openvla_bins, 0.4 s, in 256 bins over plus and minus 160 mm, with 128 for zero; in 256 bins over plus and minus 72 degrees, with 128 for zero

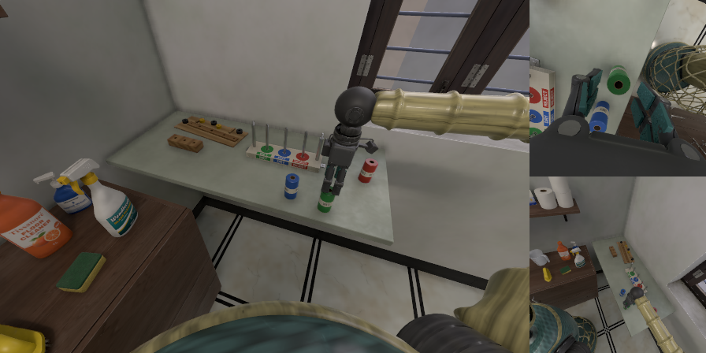R 203 13 622, 1 72 69, -34 65 -68, 60. Base. Head -13 44. Camera 1464, 0 -72 -69

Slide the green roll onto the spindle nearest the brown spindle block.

127 150 147 128 128 128 137 128 128 128 128 128
